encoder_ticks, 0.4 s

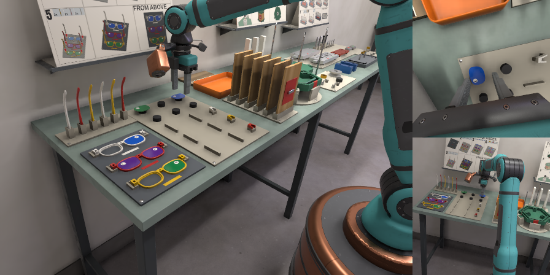R joints 21 18 92 0 70 -72, 771 -278 813, -1 0 -100, -77 64 1, 49. Camera 668 658 1173, 0 -86 -51, -100 -4 6
2291,2258,3094,2048,2841,1233,49

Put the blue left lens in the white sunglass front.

2293,2267,3100,2051,2822,1236,49
